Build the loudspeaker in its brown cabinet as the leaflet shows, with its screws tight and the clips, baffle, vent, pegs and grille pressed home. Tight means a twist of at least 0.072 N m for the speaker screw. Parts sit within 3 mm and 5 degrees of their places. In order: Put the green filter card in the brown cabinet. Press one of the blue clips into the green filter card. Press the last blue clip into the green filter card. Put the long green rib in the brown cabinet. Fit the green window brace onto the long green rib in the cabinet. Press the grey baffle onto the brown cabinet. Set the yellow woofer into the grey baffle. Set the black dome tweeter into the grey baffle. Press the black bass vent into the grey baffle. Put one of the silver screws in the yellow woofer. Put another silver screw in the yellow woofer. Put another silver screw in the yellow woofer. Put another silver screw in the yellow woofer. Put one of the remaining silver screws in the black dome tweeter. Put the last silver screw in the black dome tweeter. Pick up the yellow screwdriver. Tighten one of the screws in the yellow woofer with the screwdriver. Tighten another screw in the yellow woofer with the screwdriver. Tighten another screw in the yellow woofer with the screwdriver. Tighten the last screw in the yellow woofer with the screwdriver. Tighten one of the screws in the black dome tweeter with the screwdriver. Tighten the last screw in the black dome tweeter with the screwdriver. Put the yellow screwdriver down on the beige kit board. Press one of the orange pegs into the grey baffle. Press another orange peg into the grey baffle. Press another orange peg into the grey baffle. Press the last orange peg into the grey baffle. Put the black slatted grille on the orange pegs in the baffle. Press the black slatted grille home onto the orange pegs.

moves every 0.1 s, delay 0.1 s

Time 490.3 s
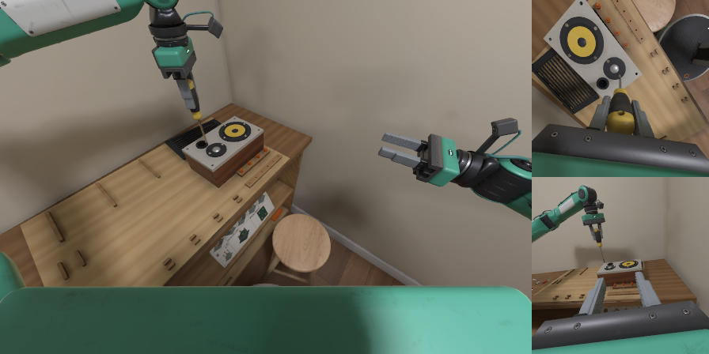C551 R567567334413500549549499587048e662563227 L450559364501600500507500400032e378519308 E500550

B502501524
L498499499 B502501537
L497499499 B503501549
L498498498500500499500 B504501560
B504502568
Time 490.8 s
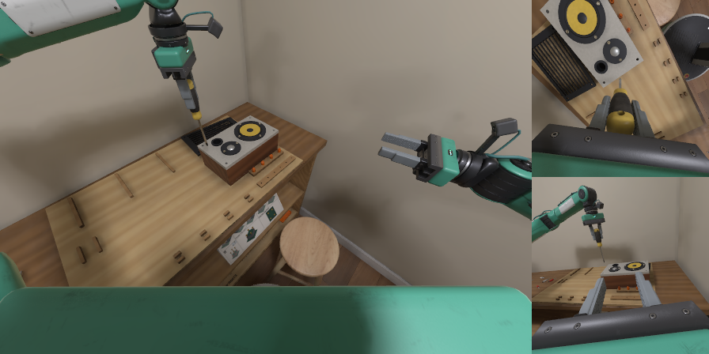C551 R567567334413500549549499587048e661563230 L450559364501600500507500400032e376520305 E500550

B504502574
B505502577
B505502579
B505502578
B505501575
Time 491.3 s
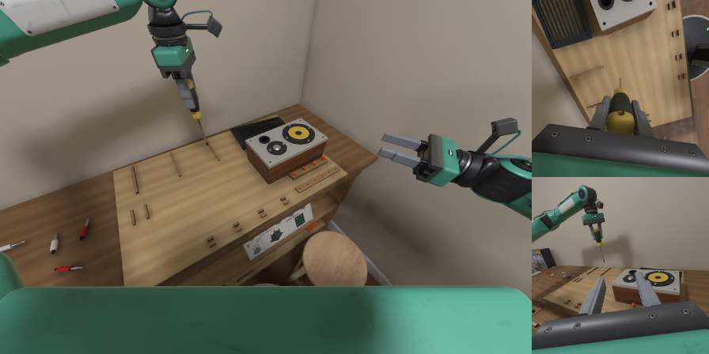C551 R567567334413500549549499587048e662563227 L450559364502600500507500400032e378520308 E500550

B505501570
B504502562
B503502552
B502501541
B502500528
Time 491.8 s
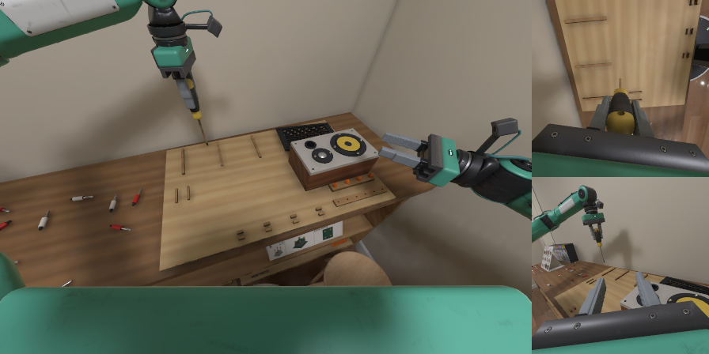C551 R567567334413500549549499587048e662563226 L450559364502600500507500400032e378520308 E500550

L500499499 B501500514
hold
hold
hold
hold
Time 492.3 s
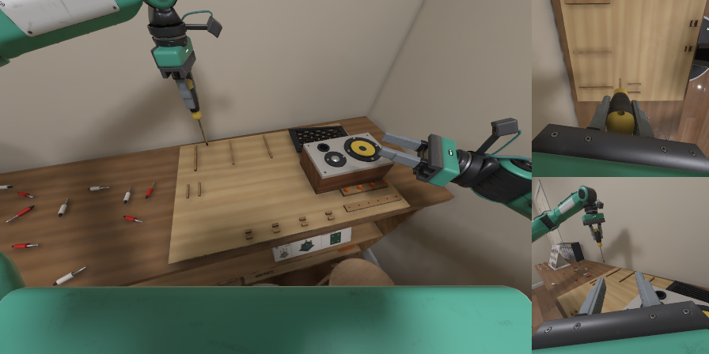C551 R567567334413500549549499587048e662563227 L450559364502600500507500400032e378520308 E500550

L500499499
L509499498500502500500
L520499497500505500500
L533500497499508500500
L542500496499510500500e530495518
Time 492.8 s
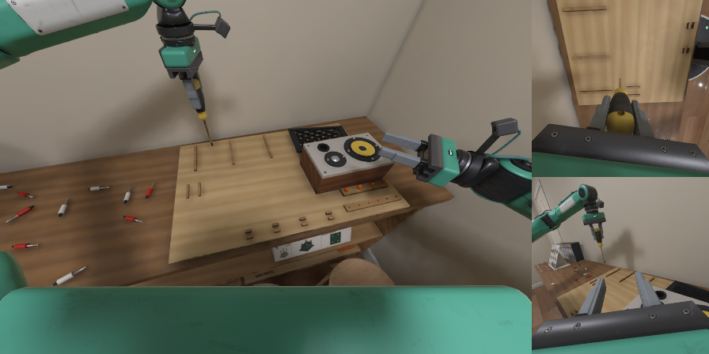C551 R567567334413500549549499587048e662563227 L456559364501600500502500400032e380519310 E500550

L546500496499511500500e534494519
L546499495500511500500e535495518
L545499496500511500500e537497518
L545500496500511500500e537498516
L545500496499511500500e539499515
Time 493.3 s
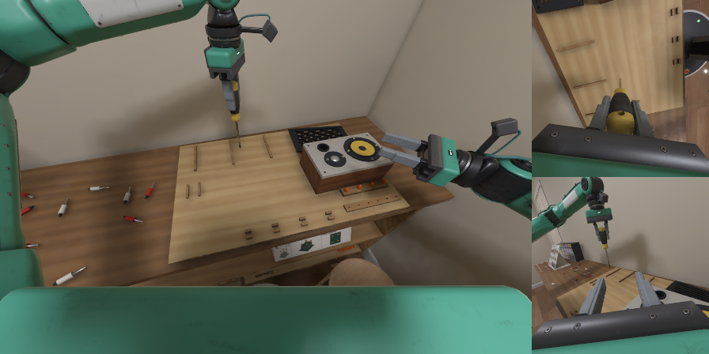C551 R567567334413500549549499587048e662563227 L480559363500600498483499402032e397517319 E500550

L546500495499511500500e539499513
L546499495499511499500e541499512
R498499499 L545499496500511499500
R491499503 L545500496500511500500
R482499508 L544500496499511500500
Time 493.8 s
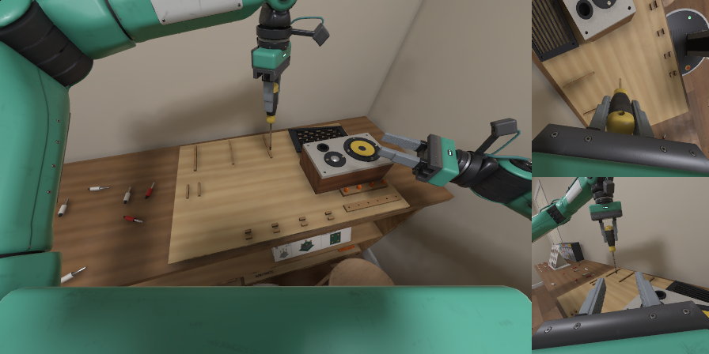C551 R566567334413500549549499587048e662563227 L504560361500600497463497407032e418516326 E500550

R471499515 L536500496499509500500e537501504
R462498520 L525500497500506500500
R457498522 L512499498
R456499523 L503498499500501499500
R456499523
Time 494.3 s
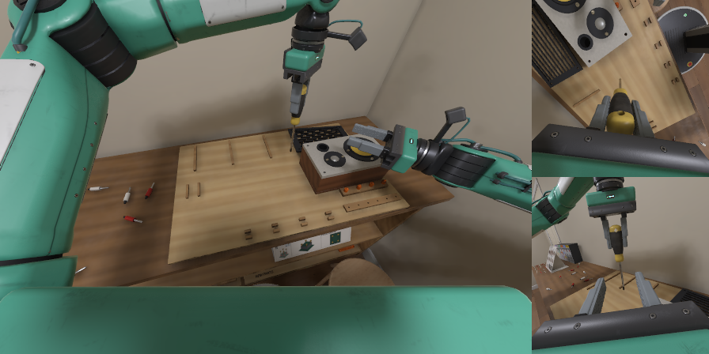C551 R549567343413500549549499587048e662555248 L519560361499600496453496412032e434517328 E500550

R457499522
R462499520 L499499498
R466499518
R469498516
R471498515
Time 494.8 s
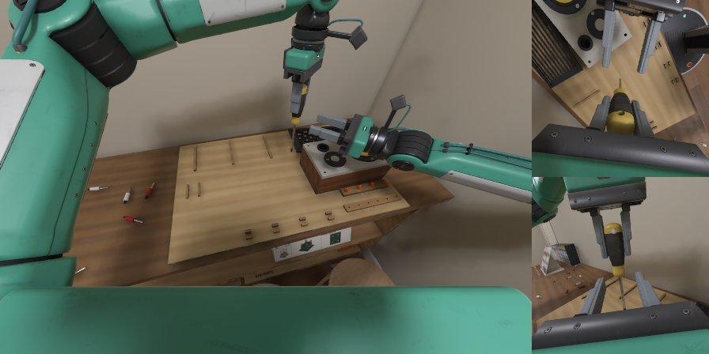C551 R531567353413501548548499587048e655559275 L519560360500600496453496412032e434517328 E500550

R475499513e481539527
R479498511e484526522
R485498507
R492498503
hold
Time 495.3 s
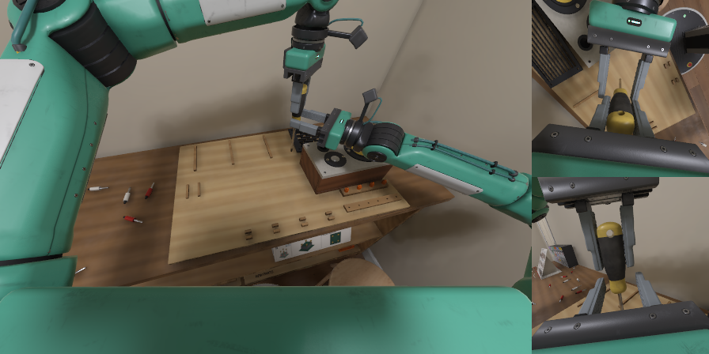C551 R519567360413500549549499587048e647576287 L519560360500600496453496412032e434516328 E500550

hold
R499499498500500500460
R498499498500500500460
R498499499500500500460
R500499501500501500473
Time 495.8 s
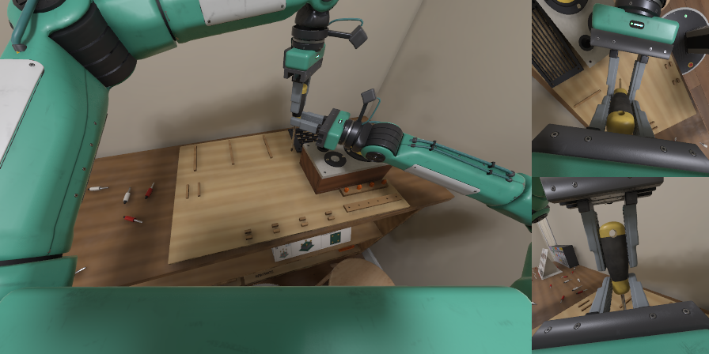C551 R518567360413500548548499587027e646577288 L519560361500600497453497412032e434516328 E500550

hold
hold
hold
hold
L499499497499500500526
hold
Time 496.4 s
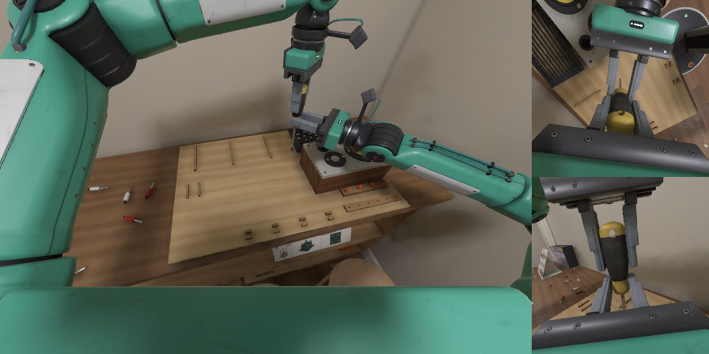C551 R518567360413500549549499587026e646577288 L519560361500600497452497412032e434516328 E500550

hold
hold
L498496499
L499487499
L499474500
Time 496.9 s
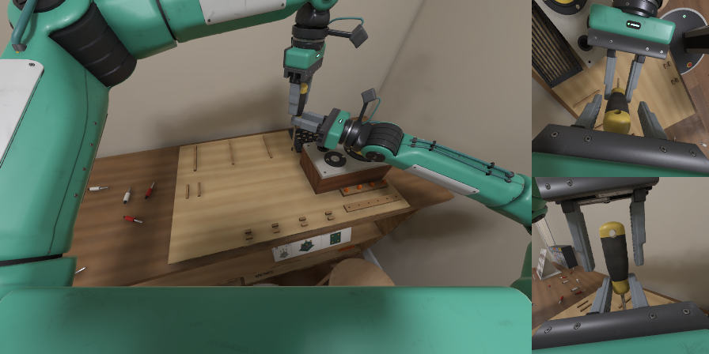C551 R519567361413500549549499587026e646578288 L519559360500600496452496412058e434516328 E500550

L499461500e510482492
R497501498500499499500 L494457502
R493504498499497496500 L482464505501500500500
R489508500498496493500 L469478508
R485512501498495490500e496453518 L461490509
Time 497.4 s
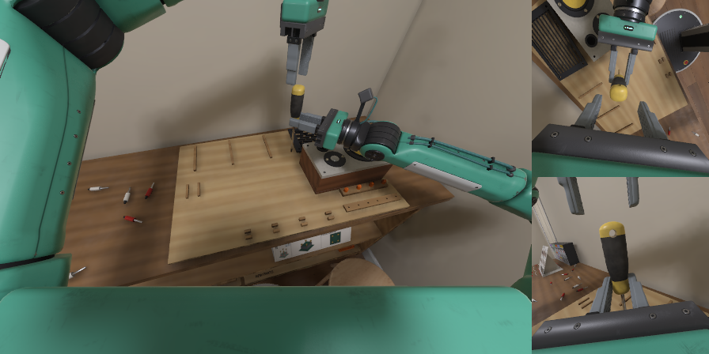C551 R517568361412504547547498588026e646574290 L514541362500600497452497412058e435509325 E500550

R484515501497494488500e493452520 L459497509
R484517501496493486500e488466521 L456499510501500500500
R482519500495492485500 L450499512e462501494
R479521498495490484500 L445500513501500500500e460494488
R478522499495490483500 L443499513e460495487
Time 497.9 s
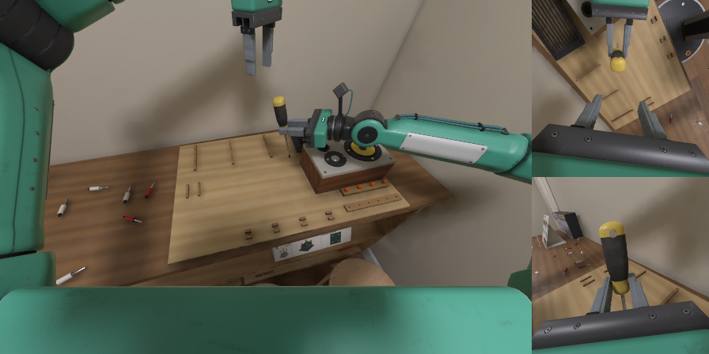C551 R510577362410527535534495594026e642557299 L491540368500600497453498412058e418509323 E500550

R479522500494490483500 L443499513501500499500e462503489
R480522500494491483500 L444499513e465508491
R481522500495491483500 L444499513501500500500e467509490
R481521501496491483500 L444499513501500500500e470509490
R482521501497491483500 L444500513501500500500e472509490
